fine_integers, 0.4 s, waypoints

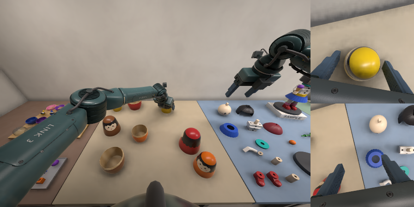R 507 -362 1024, 35 -1 -94, -1 -100 0, 75. L 668 -77 834, 49 -29 -82, -50 -87 1, 85. Base. Head 0 36. Camera 117 0 1256, 81 0 -59, 0 -100 0
50672,-36250,102432,30866,-118,5507,7547,66750,-7654,83434,27618,-7337,8552,8529,0,0,0,-2,6277

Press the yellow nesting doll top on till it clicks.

50660,-36254,102436,30869,-119,5509,7547,66767,-7705,82194,27603,-7330,8584,8528,16,-1,0,-9,6278
